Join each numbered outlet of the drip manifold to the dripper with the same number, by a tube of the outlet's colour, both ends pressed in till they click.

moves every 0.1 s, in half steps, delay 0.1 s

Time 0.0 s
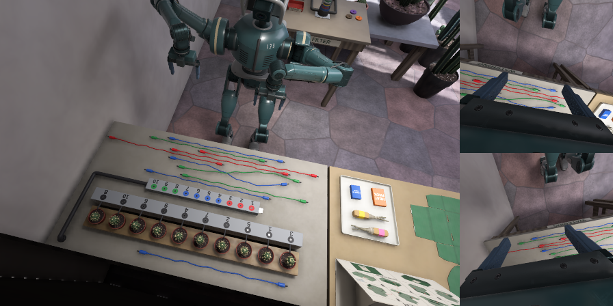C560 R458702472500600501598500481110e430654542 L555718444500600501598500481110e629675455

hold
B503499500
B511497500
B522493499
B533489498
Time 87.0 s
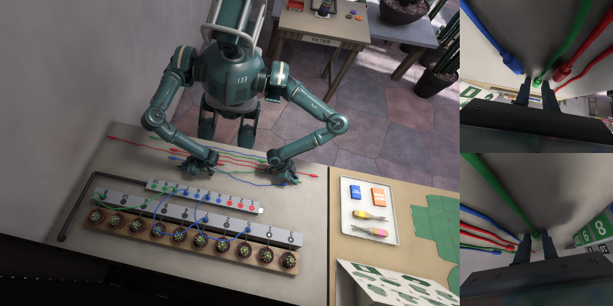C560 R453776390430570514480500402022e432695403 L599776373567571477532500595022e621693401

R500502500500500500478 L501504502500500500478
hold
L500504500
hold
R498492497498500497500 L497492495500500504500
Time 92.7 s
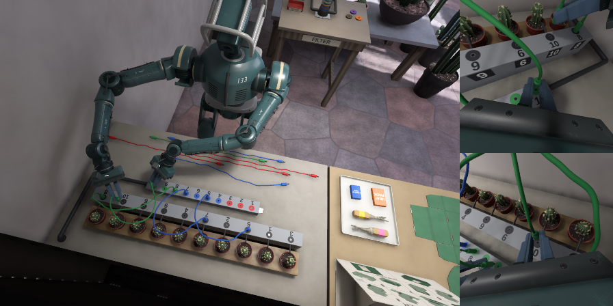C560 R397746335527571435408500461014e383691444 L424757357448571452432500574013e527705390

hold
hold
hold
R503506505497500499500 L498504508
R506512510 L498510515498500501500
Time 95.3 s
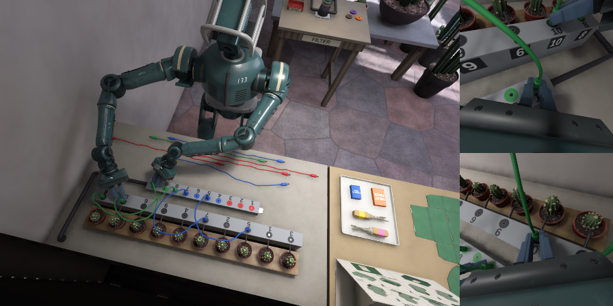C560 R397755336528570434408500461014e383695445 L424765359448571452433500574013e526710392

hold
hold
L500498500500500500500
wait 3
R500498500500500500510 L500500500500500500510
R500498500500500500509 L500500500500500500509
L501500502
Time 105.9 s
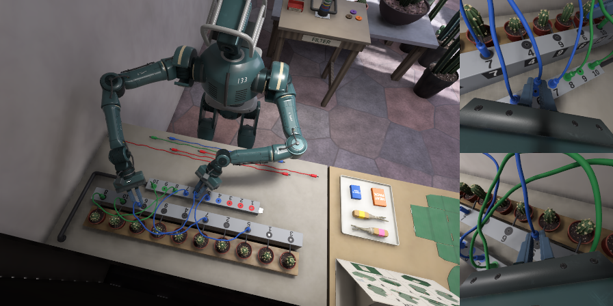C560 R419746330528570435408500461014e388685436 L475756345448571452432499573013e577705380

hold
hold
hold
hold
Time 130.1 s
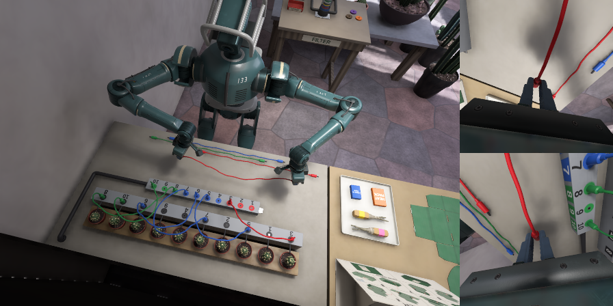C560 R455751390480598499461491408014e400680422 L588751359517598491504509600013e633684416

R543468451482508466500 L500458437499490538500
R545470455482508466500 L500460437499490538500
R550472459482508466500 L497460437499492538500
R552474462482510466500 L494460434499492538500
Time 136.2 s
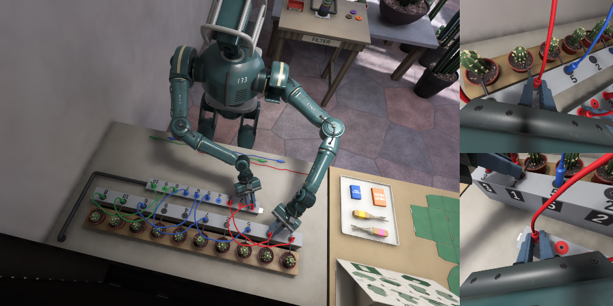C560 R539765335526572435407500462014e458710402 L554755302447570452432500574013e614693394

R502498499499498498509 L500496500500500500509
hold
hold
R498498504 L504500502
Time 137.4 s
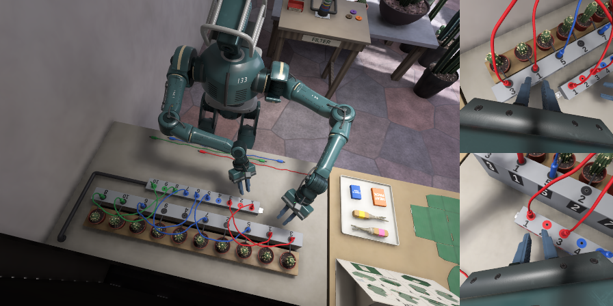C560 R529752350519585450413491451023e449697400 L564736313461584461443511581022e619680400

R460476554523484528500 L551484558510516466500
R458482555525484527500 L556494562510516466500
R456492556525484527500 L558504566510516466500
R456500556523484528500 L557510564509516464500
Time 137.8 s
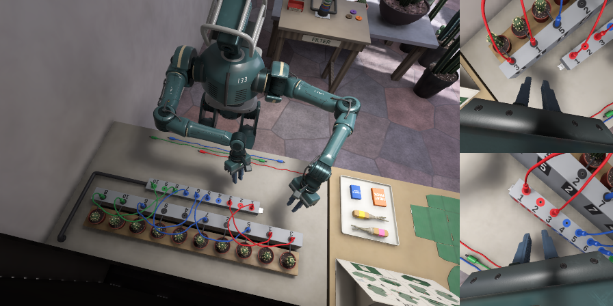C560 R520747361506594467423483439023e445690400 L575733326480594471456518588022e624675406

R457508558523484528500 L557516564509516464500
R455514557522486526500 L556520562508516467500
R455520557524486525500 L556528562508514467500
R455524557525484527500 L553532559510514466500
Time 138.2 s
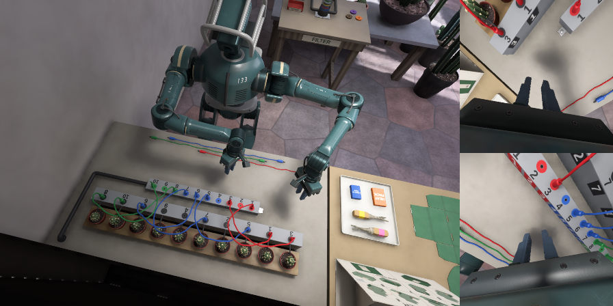C560 R511749374490598482435480427023e444687400 L587736340501598479472521594022e629675413

R453524558523484528500 L553538559510516466500e519528521
R453522558522484526500 L554540556509516464500e519532521
R455522557522486526500 L554542556509514464500e517528520
R455522557522486526500e506496499 L550540554508514467500e515530521
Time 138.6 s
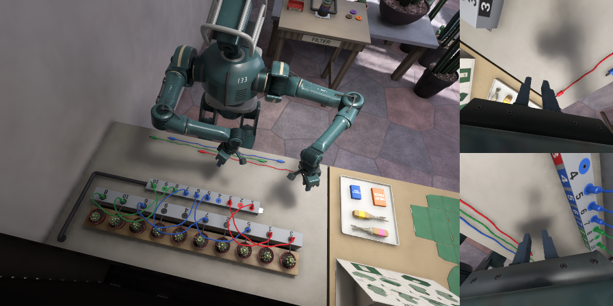C560 R501754386472596496448481417023e443688400 L599744353524596484488519597022e633680418

R454520555522484526500e513484499 L551542556508516467500
R454518555523484528500e516474500 L551540556507516465500
R455520554525486527500e522482498 L551540556509514464500
R455520554524486525500e525482499 L551540556510514466500e512522521
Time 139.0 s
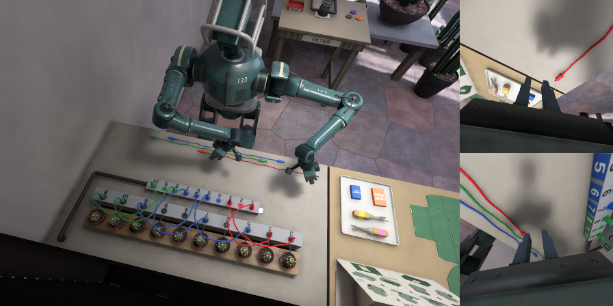C560 R490759398453588507462487409023e445685400 L609753365545588486504514599022e637686423

R455518554522484526500e525484499 L550540554510514466500e513526522
R455518554521484524500e522500498 L550538554508514467500e510526524
R462516546518488522500 L543530545506514471500e506516522
R470512536515490517500 L533524536506510478500e504512514
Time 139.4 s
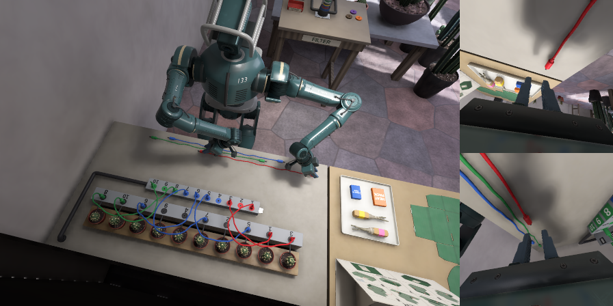C560 R480763410435574514475497403023e451684400 L621762378565574485519503598022e639692429

R484506521509494511500 L517514520505504488500e500506507
L506506506501502495500e501504502
L500500500
L500500500500500500500
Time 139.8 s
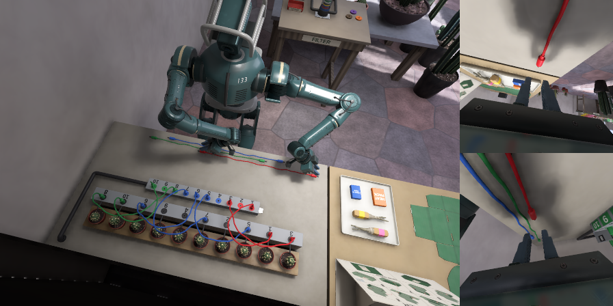C560 R478764413431570515478499402023e452685400 L623764381569570484522500598022e640693430

R499504498 L500504500
R501522497502500499500 L498522501
R501542497 L496542500
R502548499 L497548499501500502500
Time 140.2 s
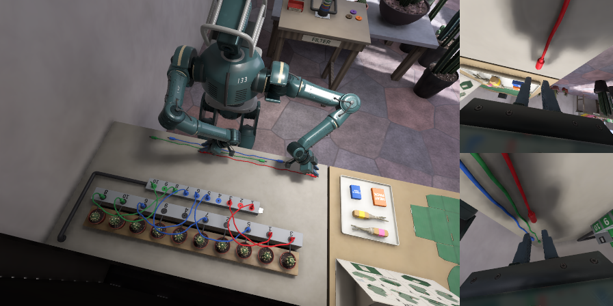C560 R478768413431570516478500402023e453688399 L623768381569571485521500598022e639693428

R502540499499498498500 L500542500
R499526498 L500526500
R500512496 L500510500e496506498
R498506497 L498506501e499510503
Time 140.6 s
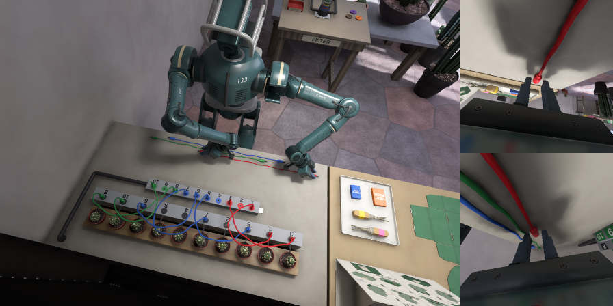C560 R478774412431571515479500402023e454692399 L623774381569571485521500598022e638694425

R499506498 L500506500e498504497
R500508500 L500508500e497502495
R500510500 L500508500
L500508500
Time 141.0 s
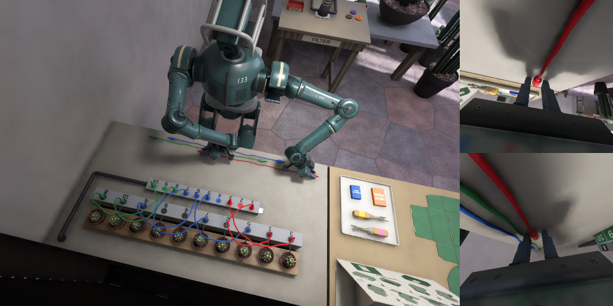C560 R478776412431571515479500402023e454693399 L623776381569571485521500598022e637695424

hold
hold
R500502500500500500478 L500502500500500500478
hold
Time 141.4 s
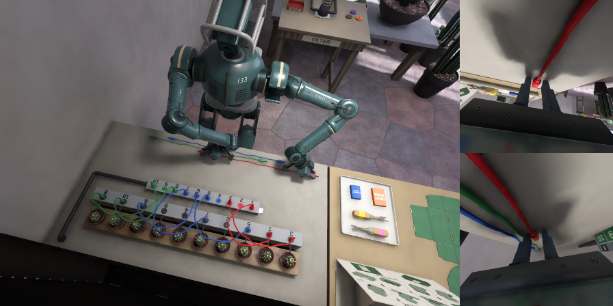C560 R478776413431571515479500402019e454693399 L623776381569571485521500598021e637695424

hold
hold
hold
hold
R500488496497502495500 L498486497500500504500
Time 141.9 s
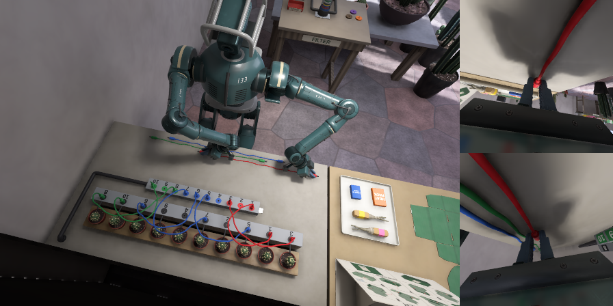C560 R478776413431571515479500402014e454693399 L623776381569571485521500598013e637695424

R502462492494504490500 L495460496500498512500
R500442484491506480500 L486442488499494522500
R495440468486506473500 L475440473499492531500
R489448453483508468500 L467446457500492535500
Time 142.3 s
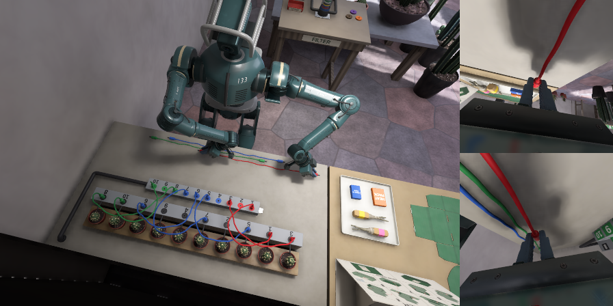C560 R478769411437577514476498403014e448687400 L621769380563577486519502598013e640694430

R486454445485508467500 L463454450501492537500
R487456443483508468500 L463456450499492538500
R487456443482508466500 L462456448499492538500
R487456443482508466500 L462458448499492538500
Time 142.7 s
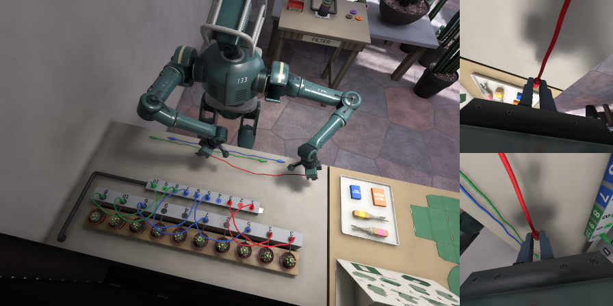C560 R475757398461592506468493405014e426675406 L613757368538592489510507599013e640691430

R487456443483510468500 L461458449499492538500
R489458442483510468500 L461458453499492538500
R489458439482508466500 L459462459499492538500
R490458436482508466500 L460466463499492538500
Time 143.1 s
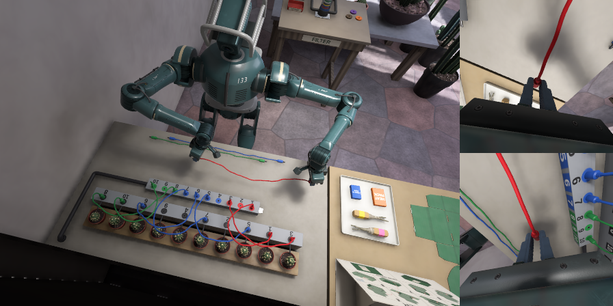C560 R473749387482598498461491409014e415673412 L606749359515598490503509600013e639690427

R491460433482508466500 L458468469501492537500
R494462431484508465500 L459472473501492537500
R494462431482508466500e469508526 L458476476499492538500
R494462431483508468500 L458478481499492538500
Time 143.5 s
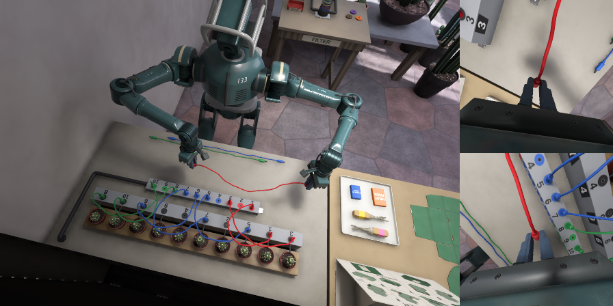C560 R471739370510598484451491413014e403675421 L596741351485598490492509599013e637688424

R496460430482508466500 L457476482498492536500
R496462430482508466500 L457476482499490538500
R495460429482510466500 L457476482499490538500
R502460429483510468500 L453476484499490538500
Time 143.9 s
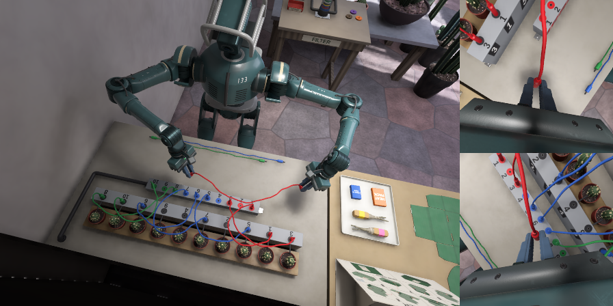C560 R470731355532590471444493417014e399680424 L586736346459590487483507598013e637689424

R513462427483514468500 L445480486500488535500
R534468429484518472500 L429490491499482531500e497498499
R559478430485524479500 L412500496496476525500
R584486438489530486500 L404510503497472518500
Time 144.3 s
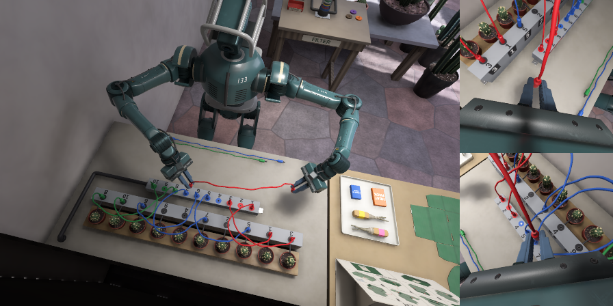C560 R475723340546578457434498425014e403682419 L573733343441578480471503596013e637689423

R596496450492532491500e570474449 L406520509497470511500
R598504454495530496500 L404530510499470505500
R593516452496530498500 L404536510498470504500
R579534449496528498500 L409548507498472504500e471494452
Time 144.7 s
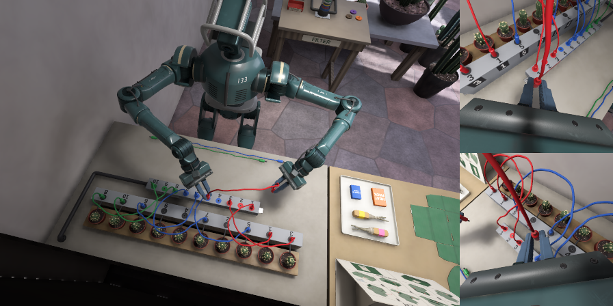C560 R493723330541573445420500439014e415679411 L555737345441573467453502588013e636689420

R558554445496524498500 L417562505499476505500
R540570442497520499500 L421568493500480504500
R530582440497518499500 L425568475500482504500
R520576451497514499500 L439550455499484503500
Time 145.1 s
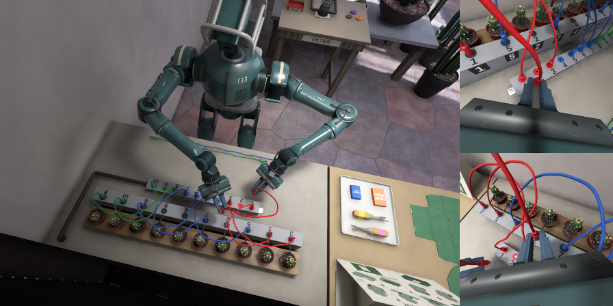C560 R507735317531571437410500456014e437686401 L534751345446571456437500578013e624692404

R511560468498508501500 L456524442
R504536484498504501500 L476504451500494500500
R501516495 L490498476
hold
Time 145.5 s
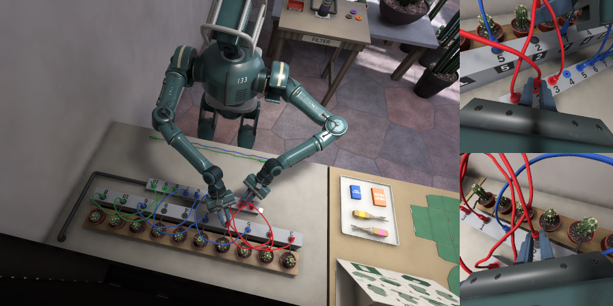C560 R509746311528570435408500461014e443692400 L526756335448571452432500574013e617694396

hold
hold
hold
hold
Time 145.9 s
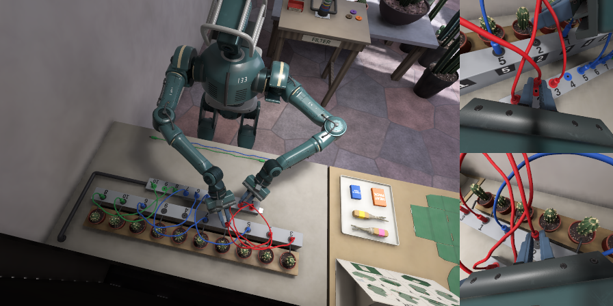C560 R509746311528570435408500461014e443692400 L526756334448571452432500574013e617694397

hold
hold
hold
hold
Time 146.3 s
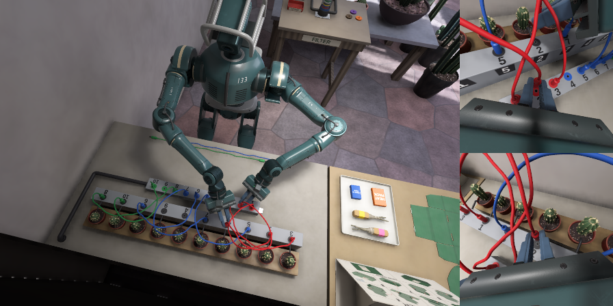C560 R509746311528571435408500461014e443692400 L526756335448571452432500574013e617694397

R502506508 L501508509498500501500
R505512516500502500500 L500516519
R503516512 L499520514498500501500
R500518504 L500520504
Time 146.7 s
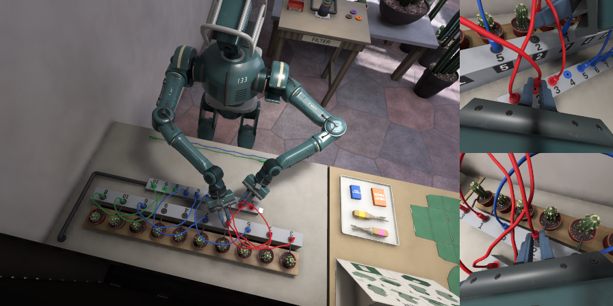C560 R510747312527571435408500461014e443692400 L526758337448570452432500574013e617695397

R500520500 L500518500
R500522500 L500520500e496506498
R500532500503500501500 L500528500502500499500e491504493
R499544503505500501500 L502538499503500498500
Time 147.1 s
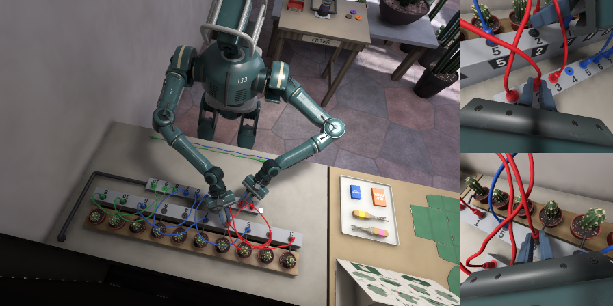C560 R510751313527571435408500462014e443694400 L526762337448570452432500574013e617698397

R498554504509500504500 L503552501508500493500
R496564505513500506500 L504560502510498489500
R496566505515500505500 L505562501
hold
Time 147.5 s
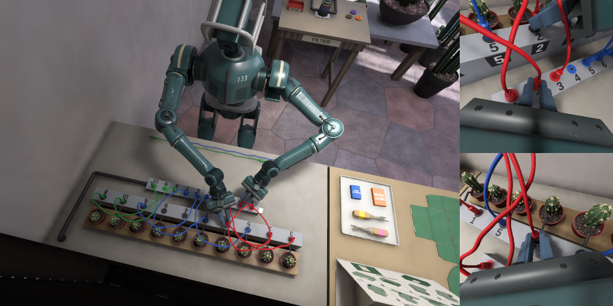C560 R510756313527571435408500461014e445697400 L526765337448570451432501574013e615699396

L505552501511500491500
hold
hold
R498536504508500502500 L503534501507500496500
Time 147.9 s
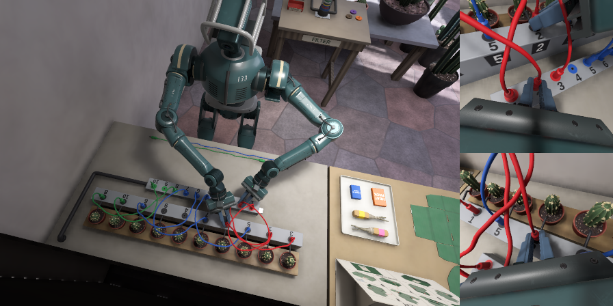C560 R510756313527571435408500461014e445698400 L526765337448570451432501574013e616699396

R498518501503500501500 L503516501504500500500
R498506501 L502506499503500501500
R498500501501500502500 L502498499
R498498501 L502498499500500500500
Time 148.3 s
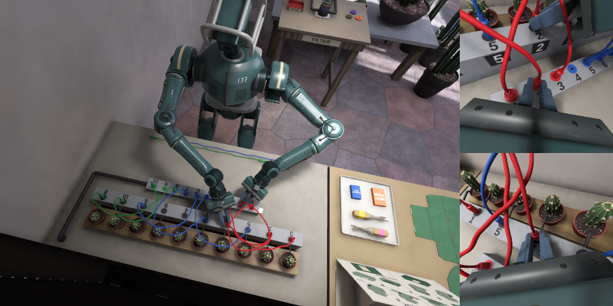C560 R510756313528571435408500461014e444697400 L526765337447570451433500574013e617700397

hold
hold
hold
R498498501500502500510 L502498499500498500510
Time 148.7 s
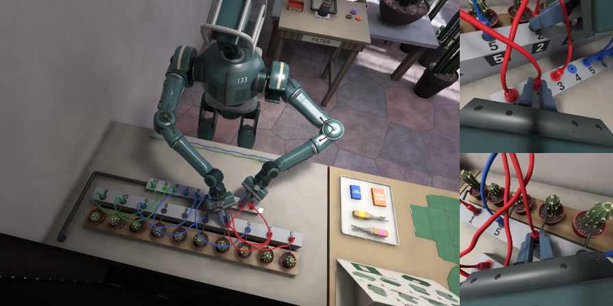C560 R510756313528571435408500461014e444697400 L526765337447570452433500574013e617699397

R498498501500500500509 L502498499500498500509
R498498501500500500500
hold
hold
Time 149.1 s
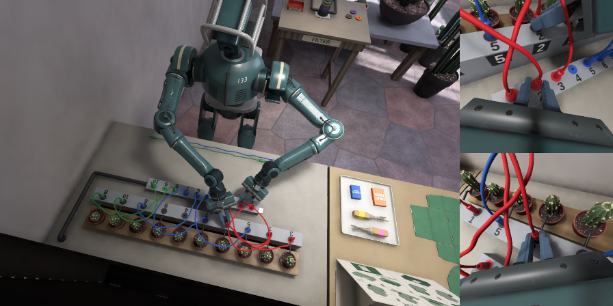C560 R510755313528571435408500461014e443697400 L526765337447570451432500573022e617699397

R500498500
R498498501 L501498502
R494482513 L509484511
R489464528501498502500e468464505 L518468519501502497500e524472516
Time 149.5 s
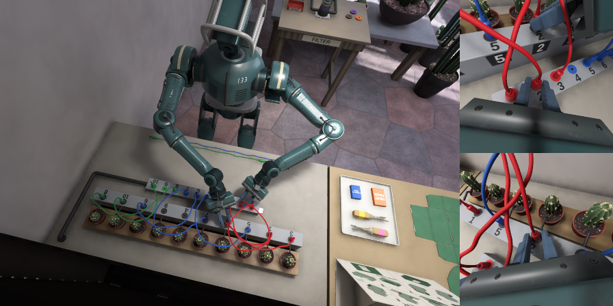C560 R510755314527571435408500461023e443696400 L526764338447570451432500573022e617699397

R480446540508494509500 L522462529502506487500e519456512
R467436547515492517500 L520466534506510478500e509456504
R460430554519488521500 L517470536509514472500
R453434562521486524500 L516472539509514469500
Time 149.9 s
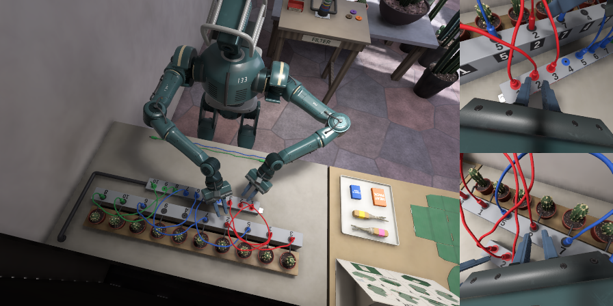C560 R504742322524577441410495457023e436686402 L530756344453576456436505577022e620692400

R446450574524484525500 L516472539508516467500
R439468582524484525500 L516472539508516467500
R433486586522484526500 L516474539509514469500
R429500588522484526500 L519478540509514469500
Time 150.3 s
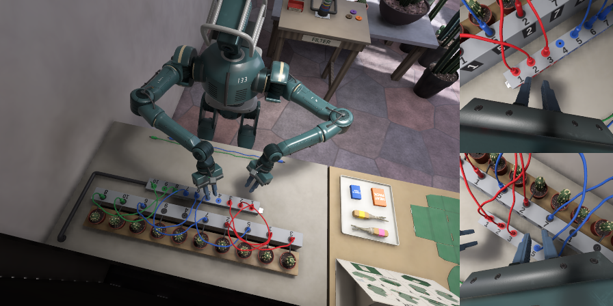C560 R492733338515588456417487446023e426675406 L534750352468588466448514584022e619684399

R428508591524484525500 L521484539508514467500
R428510591524486525500 L519490540507516468500
R427514589524486525500 L519500540508514470500e479472489
R429520588522484526500e461484532 L520508542509514469500e475476485
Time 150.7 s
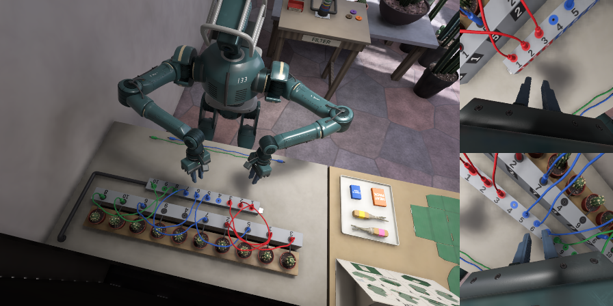C560 R476734357501596471427481435023e415670413 L538747361486595474461519590022e617679398

R429526588522484526500e464488530 L520514542508514467500
R429530588522486526500e466494529 L519518544508514467500
R429534588524486525500e470500527 L519522544508514470500
R430536586524486525500e471500526 L521522543508514470500
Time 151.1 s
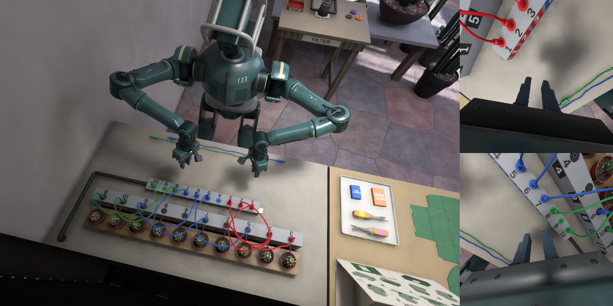C560 R459740378483598487440479423023e405668421 L543751371509598481478520595022e609675393

R431538583522486526500 L521522543509514469500
R431538583521484524500 L521522543508514467500
R431538583521486524500 L521522543508516467500
R432536582522486526500 L521522543509516469500
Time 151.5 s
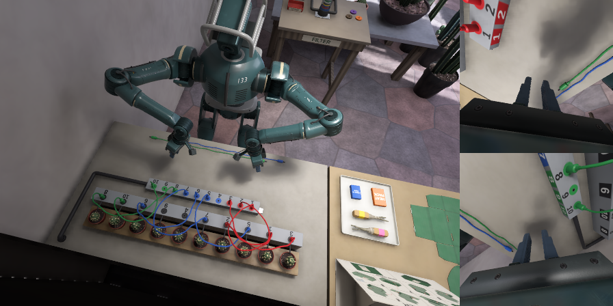C560 R446747393469595497451481415023e400669425 L547755380527595485491518598022e603674389

R432536582522486526500 L521522543508514470500
R432534582521486524500 L520520542508514470500
R432534582521486524500e481512516 L520518542509514469500
R432534582521486524500e487514513 L520518542508514467500
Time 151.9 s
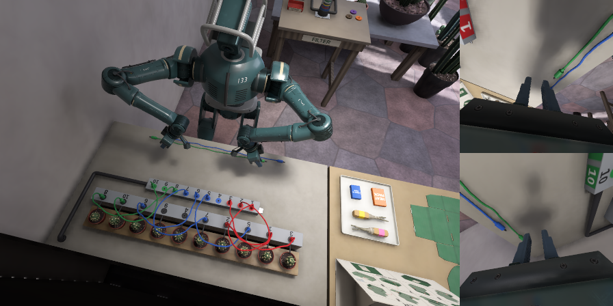C560 R431755411451587507464487408023e395672430 L551759389547587487506512599022e592675384

R431534580521486524500e487518513 L520520542507514468500
R435532578521486524500e484526512 L519520540508514470500
R445528568519488521500e478542518 L516514535508512474500
R457522553515490517500e480538517 L512512528507510480500
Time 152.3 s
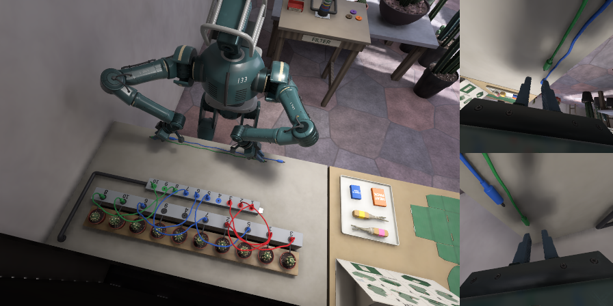C560 R415762429434574514477497403023e391679434 L556763398566574485519502598022e577681380

R473512530508494509500e492520510 L506506515503504489500
Re498506504
L500502500500500500500
hold
